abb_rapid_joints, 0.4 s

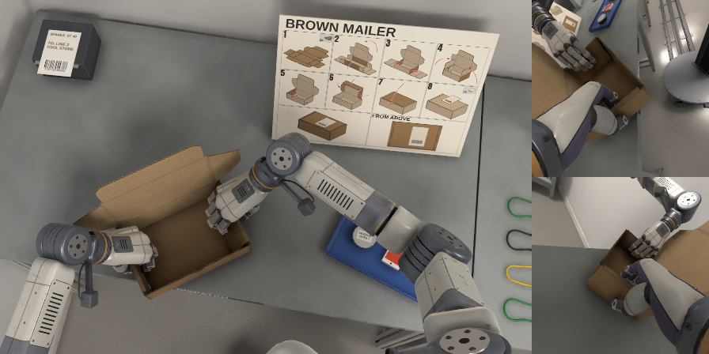R joints 31 19 -45 79 80 -75 -74, 466 -15 38, -5 19 -98, -24 95 19, 26, tips 15 28 123, 21 69 125, 4 69 124, -13 69 122, -27 68 109. L joints 21 40 -36 96 72 -78 -59, 434 201 33, -7 13 -99, -2 99 13, 3, tips 18 -37 123, 22 -56 125, 4 -55 123, -12 -52 121, -27 -54 109. Torso joints 841. Camera 129 4 1245, 32 -9 -94, -29 -96 -1
T_ROB_R: MoveAbsJ [31.2,19.5,-44.5,79.2,80.3,-74.6,-74.4], vmax, fine, tool0;
T_ROB_R: g_MoveTo 26.0;
T_ROB_R: Set_thumb [15.2,28.2,123.2];
T_ROB_R: Set_index [20.7,69.0,124.8];
T_ROB_R: Set_middle [3.9,69.5,124.4];
T_ROB_R: Set_ring [-12.5,69.2,121.6];
T_ROB_R: Set_little [-27.4,67.6,109.2];
T_ROB_L: MoveAbsJ [21.1,40.4,-36.4,96.4,71.7,-77.7,-59.0], vmax, fine, tool0;
T_ROB_L: g_MoveTo 3.2;
T_ROB_L: Set_thumb [18.0,-37.3,123.3];
T_ROB_L: Set_index [22.0,-56.3,124.8];
T_ROB_L: Set_middle [4.0,-54.7,123.0];
T_ROB_L: Set_ring [-12.0,-52.1,121.0];
T_ROB_L: Set_little [-26.9,-54.3,108.8];
Set_torso [840.6];

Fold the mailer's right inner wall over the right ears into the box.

T_ROB_R: MoveAbsJ [32.3,18.8,-44.0,74.7,83.8,-77.4,-80.2], vmax, fine, tool0;
T_ROB_R: g_MoveTo 4.8;
T_ROB_R: Set_thumb [16.4,37.0,121.7];
T_ROB_R: Set_index [20.6,59.9,123.8];
T_ROB_R: Set_middle [3.9,65.4,124.7];
T_ROB_R: Set_ring [-12.5,66.9,121.6];
T_ROB_R: Set_little [-27.8,64.5,109.2];
T_ROB_L: MoveAbsJ [16.9,41.1,-31.8,92.9,80.7,-73.4,-69.2], vmax, fine, tool0;
T_ROB_L: g_MoveTo 0.0;
T_ROB_L: Set_thumb [19.9,-67.8,108.2];
T_ROB_L: Set_index [19.9,-38.6,117.3];
T_ROB_L: Set_middle [4.4,-49.7,120.8];
T_ROB_L: Set_ring [-11.6,-49.1,119.9];
T_ROB_L: Set_little [-26.9,-53.9,108.4];
